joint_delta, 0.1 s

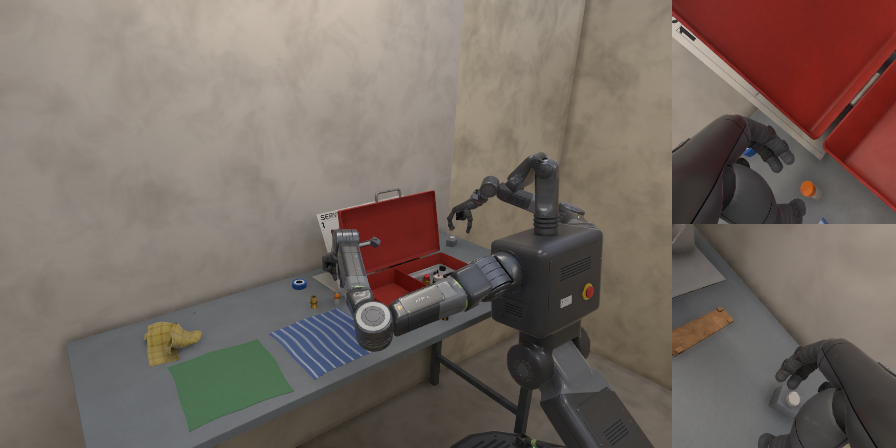R joints 89 54 -65 93 74 -73 19, 591 -275 108, -1 0 -100, 95 30 -1, 54, tips 15 12 125, 24 81 126, 6 82 126, -10 41 66, -21 39 59. L joints 43 72 -16 108 77 -73 6, 495 392 94, 6 -2 -100, -95 29 -6, 35, tips 15 -22 124, 24 -72 125, 6 -72 125, -10 -40 66, -22 -39 60. Torso joints 205. Base. Camera -646 1130 782, 79 -50 -34, -54 -84 -1

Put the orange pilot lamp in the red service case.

R500468489401494533449501t500500500i500500500m500500500r500500500l500500500 L501484489491483506497501t500500500i500499500m500500500r500499500l500500500 B500500500
